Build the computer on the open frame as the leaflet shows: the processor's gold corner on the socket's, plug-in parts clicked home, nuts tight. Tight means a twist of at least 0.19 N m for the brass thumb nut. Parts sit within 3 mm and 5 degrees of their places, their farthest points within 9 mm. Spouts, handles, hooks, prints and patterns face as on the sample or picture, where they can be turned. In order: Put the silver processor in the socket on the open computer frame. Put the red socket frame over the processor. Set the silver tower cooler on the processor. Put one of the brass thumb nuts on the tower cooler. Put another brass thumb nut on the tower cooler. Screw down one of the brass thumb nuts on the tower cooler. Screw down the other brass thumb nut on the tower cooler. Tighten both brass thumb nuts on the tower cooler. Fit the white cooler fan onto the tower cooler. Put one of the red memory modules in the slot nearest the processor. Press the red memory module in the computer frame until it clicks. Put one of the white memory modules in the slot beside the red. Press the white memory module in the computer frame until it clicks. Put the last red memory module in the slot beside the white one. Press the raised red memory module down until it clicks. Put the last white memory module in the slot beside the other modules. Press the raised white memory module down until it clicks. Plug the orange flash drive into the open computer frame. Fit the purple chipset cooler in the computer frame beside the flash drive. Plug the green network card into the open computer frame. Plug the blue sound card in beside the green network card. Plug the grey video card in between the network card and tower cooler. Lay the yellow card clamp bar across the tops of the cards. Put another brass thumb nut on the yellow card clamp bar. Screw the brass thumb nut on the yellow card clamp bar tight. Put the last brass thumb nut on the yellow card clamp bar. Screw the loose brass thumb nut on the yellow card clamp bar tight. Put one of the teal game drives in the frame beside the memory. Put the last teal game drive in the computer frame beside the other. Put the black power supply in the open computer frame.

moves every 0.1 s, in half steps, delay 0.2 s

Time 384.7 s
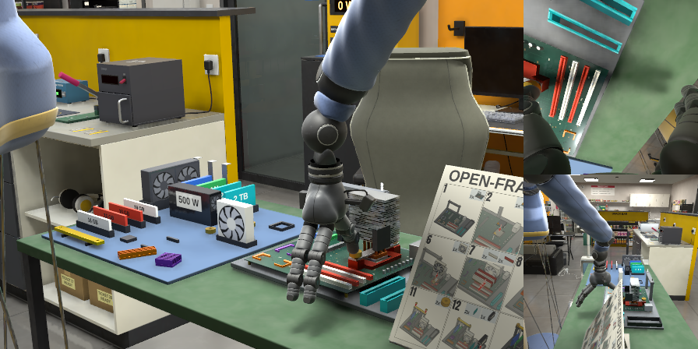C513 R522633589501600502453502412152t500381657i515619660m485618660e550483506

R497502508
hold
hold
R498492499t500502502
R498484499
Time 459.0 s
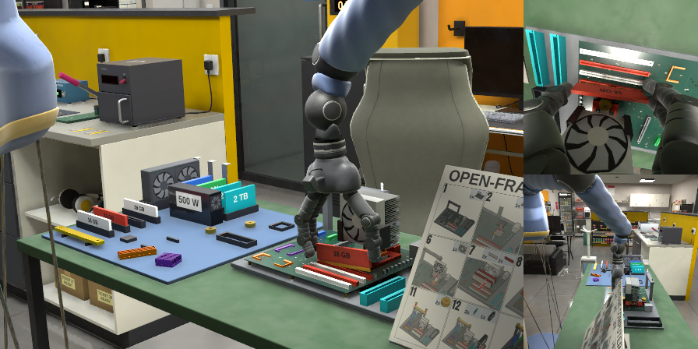C513 R530629612508599494426510566123t500424676i515564679m485575677e556487532

Rm500493501
Rt500503501m500495501
Rt500501500m500498500
Rt500499500m500501500
Rt500498500i500502500m500502500
Rt500497500i500504500m500503500
Rt500496500i500505500m500504500
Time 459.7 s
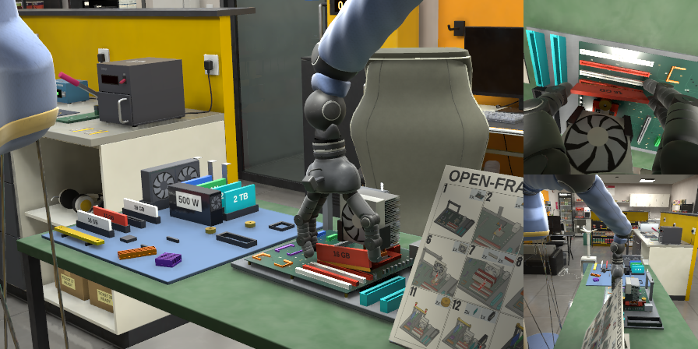C513 R530629612508599494426511566125t500423676i515565679m485576677e556487532

Rt500495500i500513500m500505501
Rt500497500m500502501
Ri500509499
hold
Rt500501500
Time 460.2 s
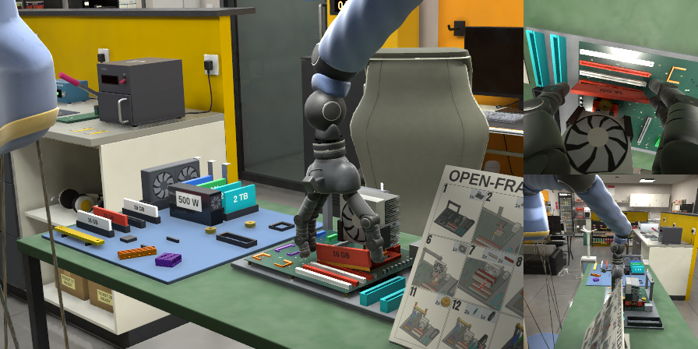C513 R530629612508599494426511566140t500417676i515577679m485582677e556487532

R497492500
R496486499
R496480499
R494474501
R496468502
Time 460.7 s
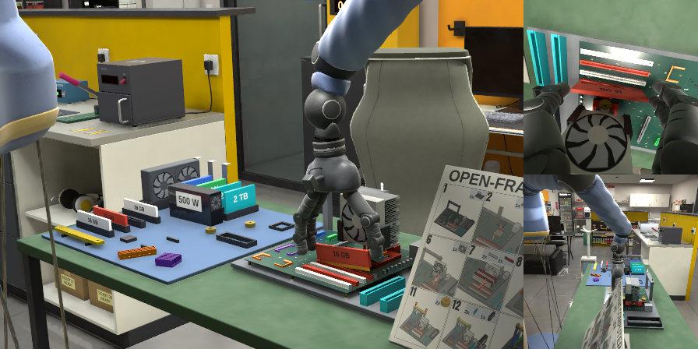C513 R530628612508599494426511566140t500418676i515581678m485581678e556487531

R496466502
R497476500
hold
hold
Rt500505500i500496500m500495500
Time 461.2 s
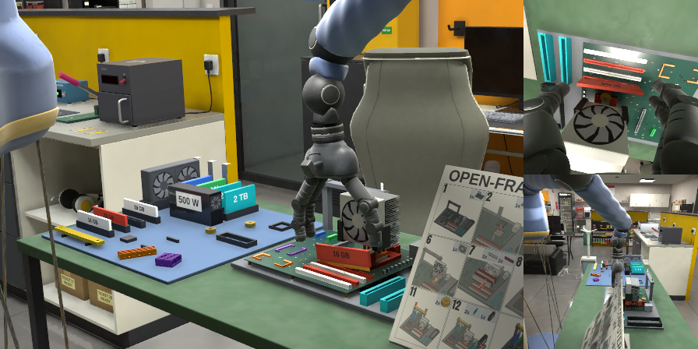C513 R529621612508599494426510566140t500418676i515581678m485581678e556486529

Rt500512500i500488500m500487500
R496496499t500511500i500488500m500487500
Rt500508500i500488500m500488500
Rt500505500i500495500m500494500
Rt500504500i500495500m500496500
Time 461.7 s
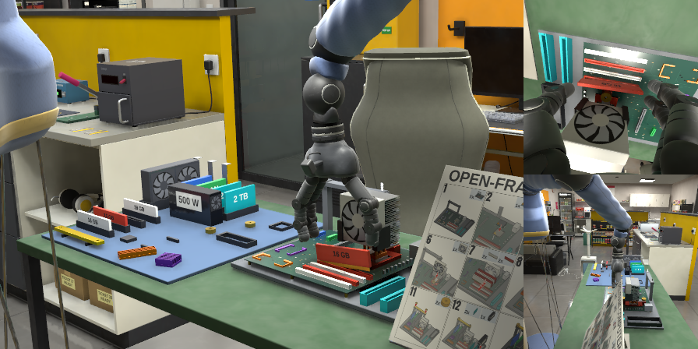C513 R529621612508599494426510566120t500428676i515571678m485570678e556486529

Rt500497501m500496501
Rt500509502i500487501m500487501
Rt500504500i500499500m500499500
Rt500514500i500492500m500493500
Rt500499499i500505500m500506500
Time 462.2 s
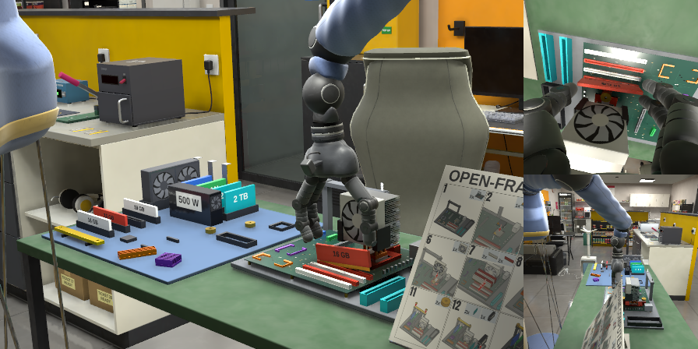C513 R529621612508599494426510566100t500435678i515558679m485558679e556486529

Rm500505500
Rt500494499
hold
hold
R497502498500500497500
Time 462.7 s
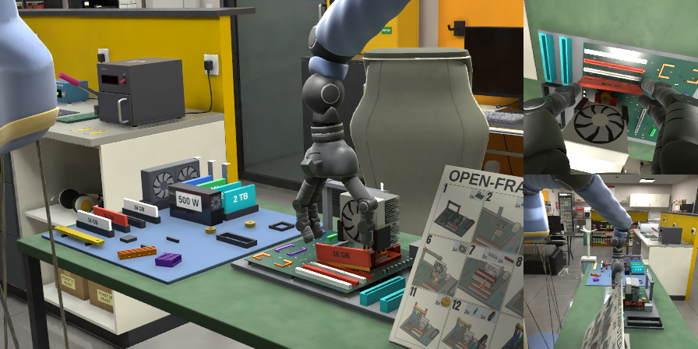C513 R529621612508599494426510566104t500436677i515562679m485563678e556486529

R495506496
R495508496
R497508498
R498508496502500501500
R500508497504500505500
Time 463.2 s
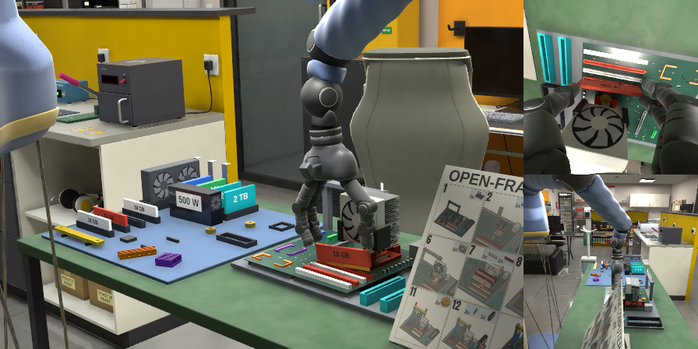C513 R529623612509599493426511566105t500435676i515562679m485563678e556486530

R502510494505500506500
R503512492507500508500
R503514492510500507500
R505516494510500507500
R502518497
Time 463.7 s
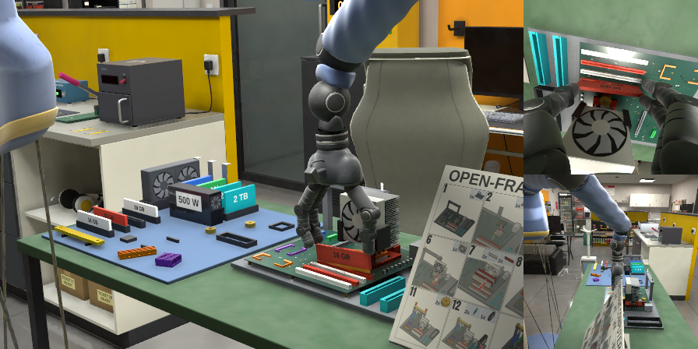C513 R530624611504600498425504566105t500435676i515562679m485563678e555486525

R500520497t500501501
R498526499500500503500
R500528497
R498528496t500503501
R498524496m500502502
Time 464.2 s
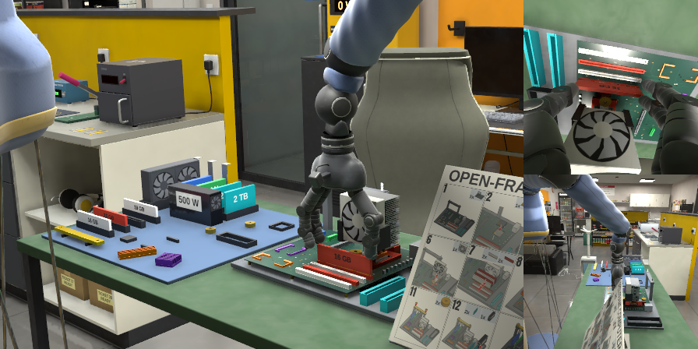C513 R530626611501600503425499566106t500433676i515562679m485562676e554485520

R497518498t500503501
R497512498t500504501m500502503
R496506499
R496504499m500502503
R496504499t500503501
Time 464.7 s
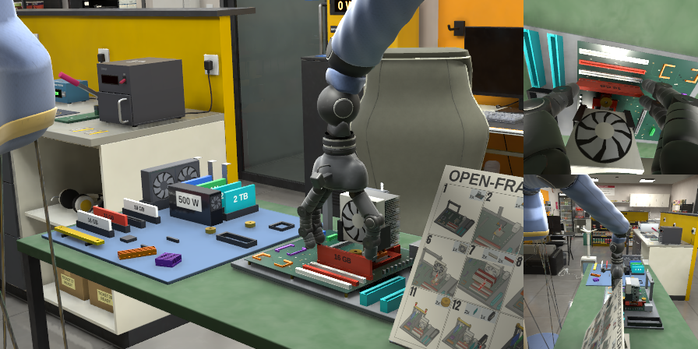C513 R530626611501600503425498566105t500435677i515562679m485563677e554485518

hold
hold
R496500499
R494492501m500503500
R486478509t500501500
R472466524t500504500i500497500m500500499
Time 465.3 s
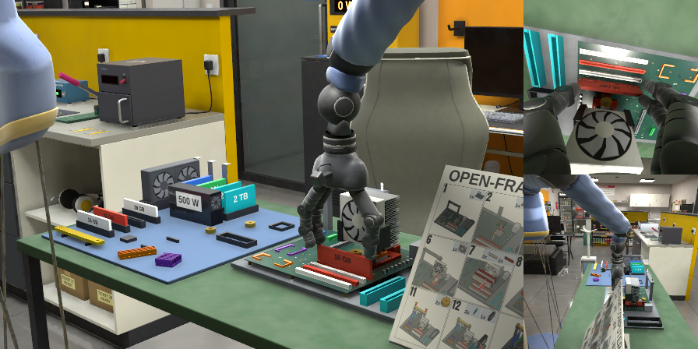C513 R530625611501600503425499566103t500437677i515562679m485563680e554485519

R448470546t500512500i500491500m500492500e512498561
R429484567t500492499i500506499m500504499e517500592
R419490579t500480499i500518499m500515499e516502613
R415494582t500478499i500523499m500520499
R415492582t500484499m500514499
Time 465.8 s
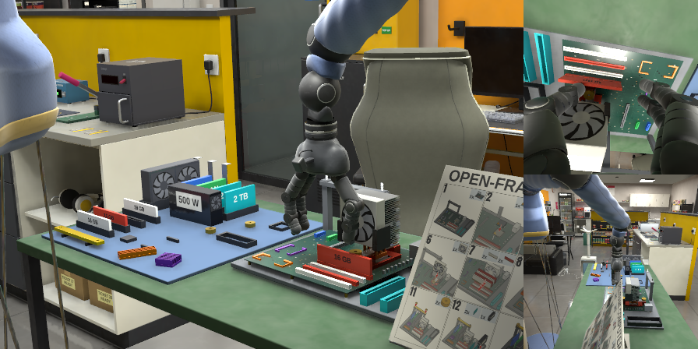C513 R521620620501600502425500566094t500443678i515559679m485561679e556485531

R416494577i500507500
R416494577
R415494579e486508624
R415494579e480504625
R418496581500498500500
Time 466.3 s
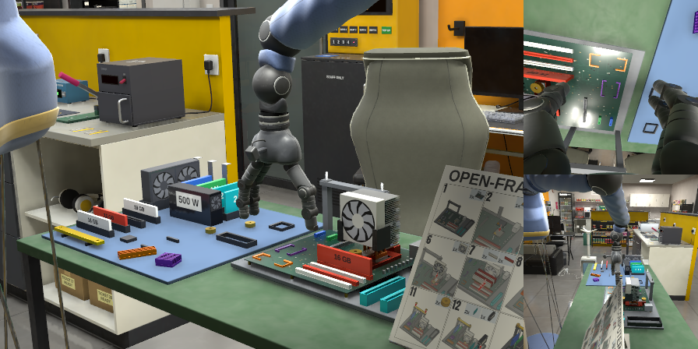C513 R497619644502600501425500566141t500417676i515582678m485581678e556488570

R418498581
R419500580
R420502582e458514611
R422506582499498502500e456510607
R421508584e451512603
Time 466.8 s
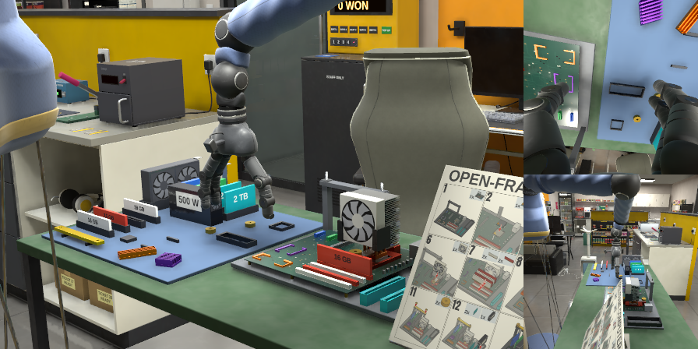C513 R476619666502600501425501566142t500417676i515582678m485581678e547491603

R420508582e448516598
R418506581e444516593
R418506581e438520591
R418506581503498500500e437516585
R418506581e434512583
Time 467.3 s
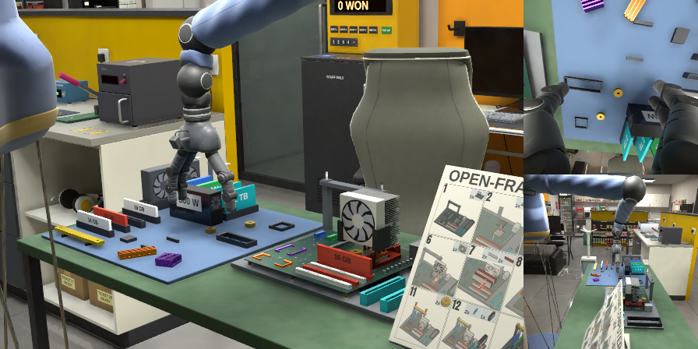C513 R456622688501600500424501565142t500417676i515582678m485581678e531494631

R418504581
R416504580
R416504580
R418506581e422514569
R424504573e425510561
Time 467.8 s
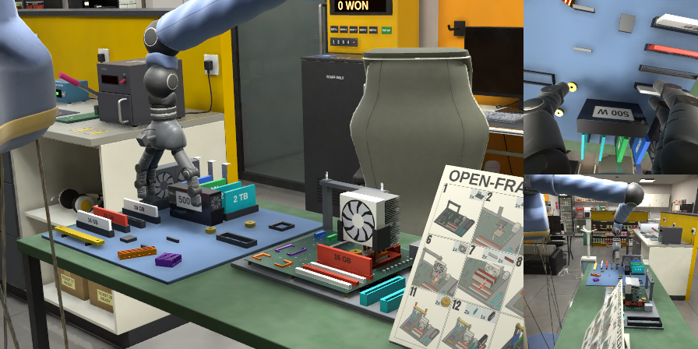C513 R435624710501600501424500565142t500417676i515582678m485581678e511498653

R431504566e432508552
R444504553502500501500
R459502539
R477500521
hold
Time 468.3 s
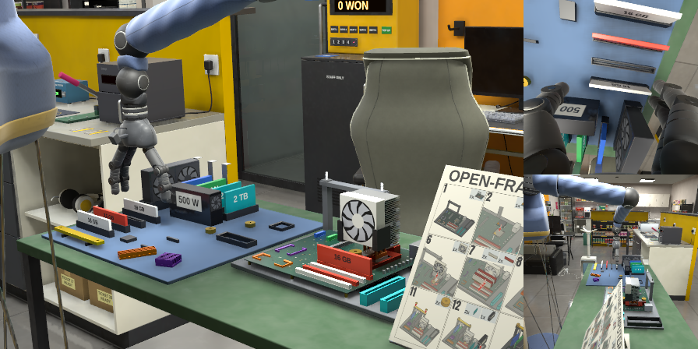C513 R418626727501600500424500565142t500417676i515582678m485581678e496500665

R498498499
hold
R498500499
R498516499
R498532499500498500500
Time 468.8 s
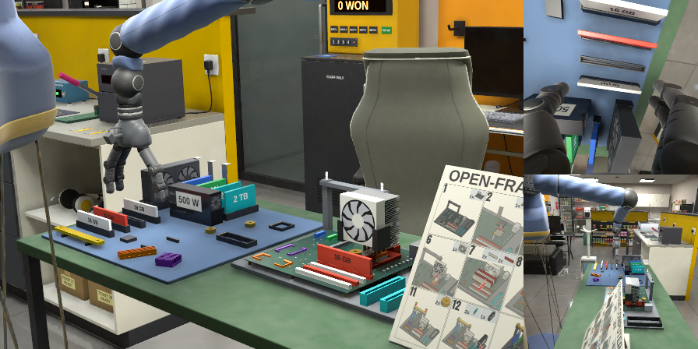C513 R416626730500600501424500565142t500417676i515582678m485581678e493500667

R498534496
R498524499
R498516499
R497508498
R497502498
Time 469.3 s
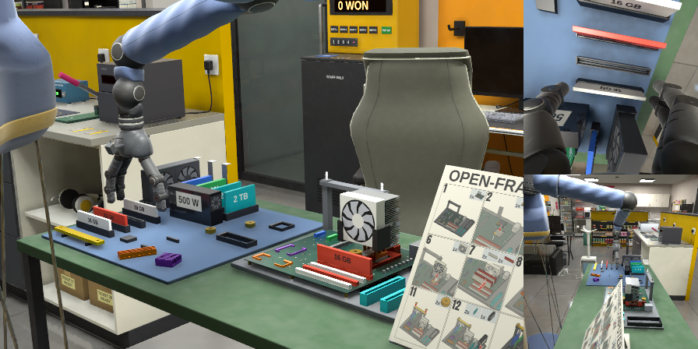C513 R416633729500600501423500564142t500417676i515582678m485581678e492505666

hold
Rt500507500i500496500m500495500
Ri500489500m500490500
Rm500495500
Rt500500501i500496500
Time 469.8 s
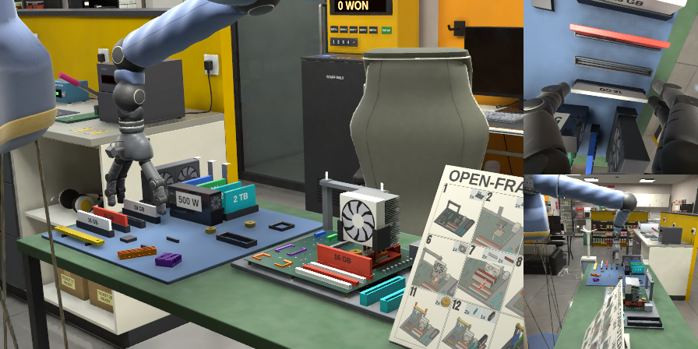C513 R416634729500600501423500564135t500421676i515579678m485578678e492506666

Rt500503502i500497501m500494501
Rt500518503i500487502m500483502
Rt500533502i500475502m500472502
Rt500537501i500475501m500468502
Rt500537499i500479498m500463500
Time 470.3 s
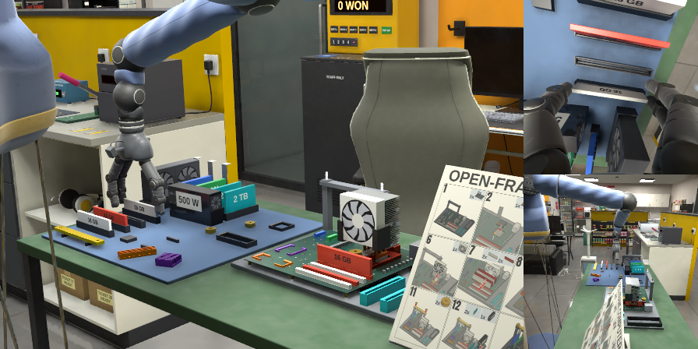C513 R416634729500600501423500564122t500425678i515565680m485574678e492505666

R496492499t500532499i500491498m500466500
R494486501t500524500i500503499m500471501
R493478502t500515501i500512501m500475502
R493470502t500508501i500516501m500480502
R494462501t500505501i500514500m500484502e508476499
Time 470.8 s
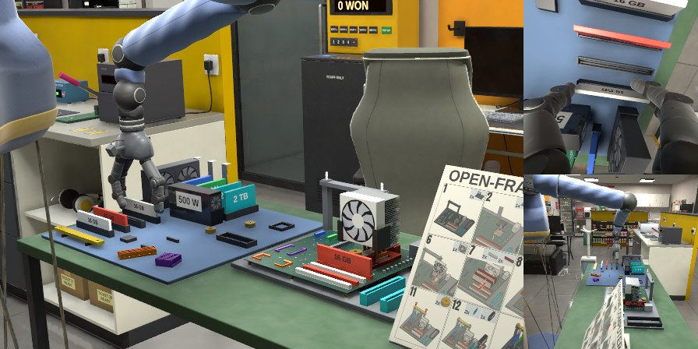C513 R416633729501600500423500564111t500428677i515547679m485577677e492505666

R498460499t500504500i500511499m500485502
R498472499t500504500i500507499m500487502
R498488499t500503500i500505499m500489501
Ri500504500
Rt500504501i500503500m500491501
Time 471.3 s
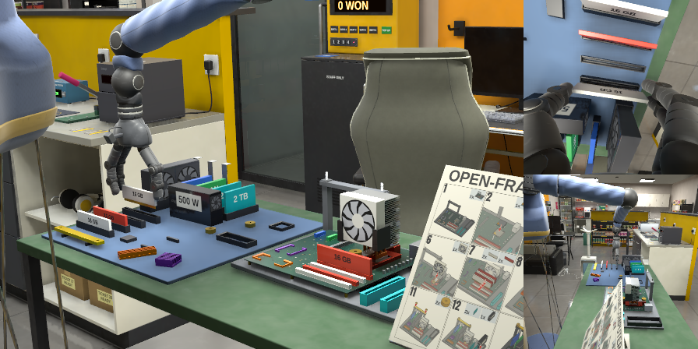C513 R416626729500600501423499564121t500425676i515563679m485575677e493500666

R499496494t500504501
R512494474i500502499m500493501
R528492449
R544490423t500504501i500501500
R553488407e574492443
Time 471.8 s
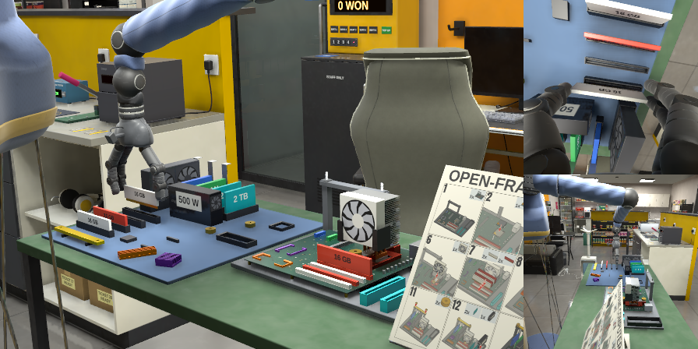C513 R419625725500600501423499564125t500423676i515567678m485574677e498500663

R557488403e575488438
R555488401
R556490400
R555490399497502500500t500505501
R555490399i500499500e567494423
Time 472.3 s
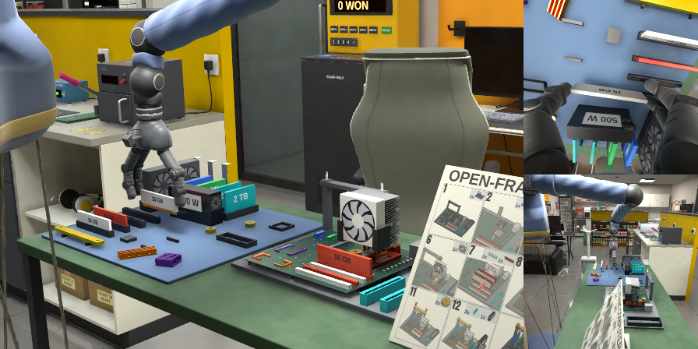C513 R432623702500600502423499564125t500423676i515567678m485574677e514497650

R553490398t500506501m500492501e563490422
R553490398e562490416
R551492401497500500500
R558494401
R563496405497502500500
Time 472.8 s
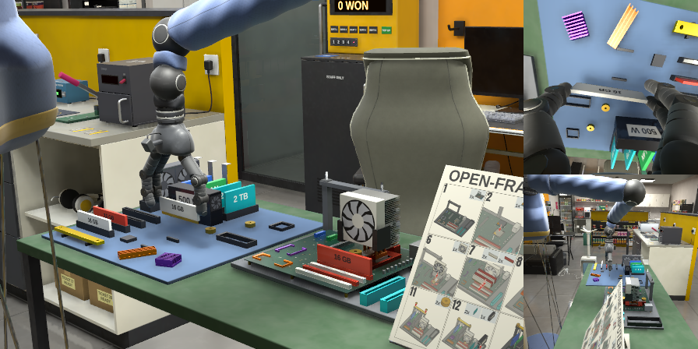C513 R448621673500600501424499565125t500423676i515567678m485574677e535495624

R570496412t500505501e555492389
R578498418m500493501e552486382
R584498423e547484376
R586498424497502500500e543488368
R585498428e536488367
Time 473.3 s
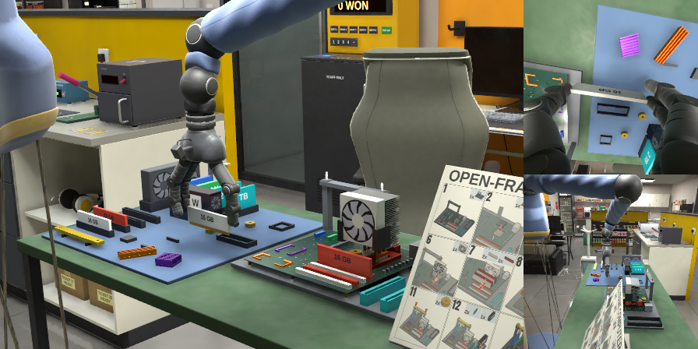C513 R468621650499600500424499565125t500423676i515567678m485574677e550492595

R587500430t500504501i500501500e528486367
R590500432498500499500e524484366
R593500432e517484366
R591500433t500506501i500499500
R590500435t500507501i500498500m500492501
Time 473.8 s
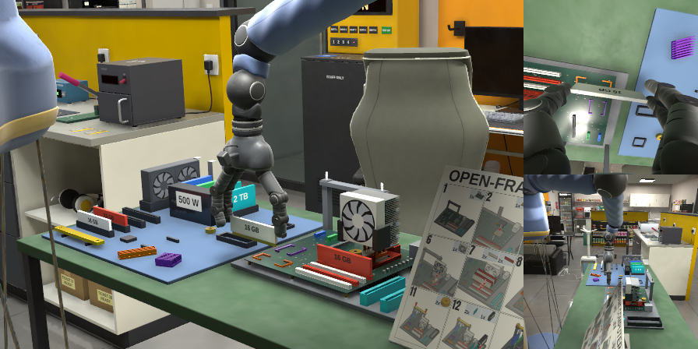C513 R490621633499600499425500566125t500423676i515567678m485573677e556489567

R590502435498502499500m500491501
R592502436
R585500438t500506501m500492501
R576500444t500505501i500501500
R560502455
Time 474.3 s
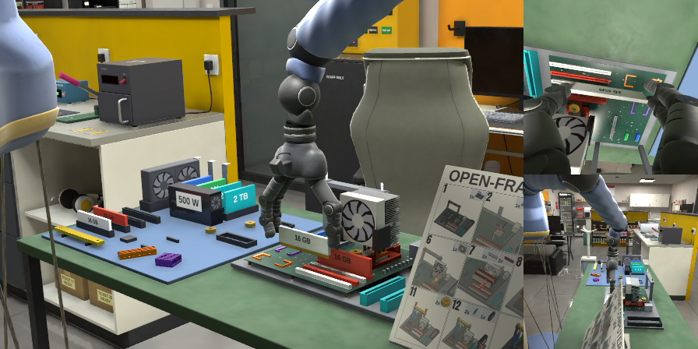C513 R514622616499600498425500566124t500423676i515566678m485574677e556487535

R547502467t500504501m500493501
R523500482i500501500
hold
R497496500i500501500
hold
